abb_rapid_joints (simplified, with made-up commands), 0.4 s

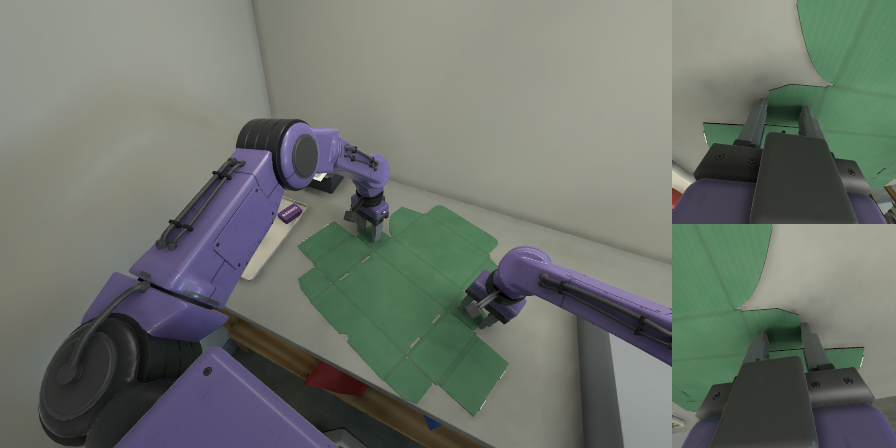R joints 96 17 57 80 -57 -66 87, 537 -57 15, 1 9 -100, -23 -97 -9, 46. L joints 108 11 10 61 4 -57 2, 614 269 15, -1 -9 -100, -23 -97 9, 46. Torso joints 749. Base. Head 34 49. Camera 113 44 663, 55 37 -75, 56 -83 0
T_ROB_R: MoveAbsJ [96.3,17.5,57.0,80.4,-57.0,-65.7,87.5], v10, fine, tool0;
T_ROB_R: g_MoveTo 46.4;
T_ROB_L: MoveAbsJ [107.9,11.4,10.1,61.3,4.4,-57.0,1.8], v10, fine, tool0;
T_ROB_L: g_MoveTo 46.3;
Set_torso [749.3];
Set_base [0.0,0.0,0.0];
Set_head [34.2,48.6];

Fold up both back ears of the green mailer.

T_ROB_R: MoveAbsJ [90.8,15.6,62.7,67.1,-53.8,-71.8,66.4], v150, fine, tool0;
T_ROB_R: g_MoveTo 44.8;
T_ROB_L: MoveAbsJ [114.9,10.5,6.1,75.4,5.7,-47.1,10.9], v150, fine, tool0;
T_ROB_L: g_MoveTo 44.8;
Set_torso [747.9];
Set_base [0.1,0.0,0.0];
Set_head [34.1,48.6];
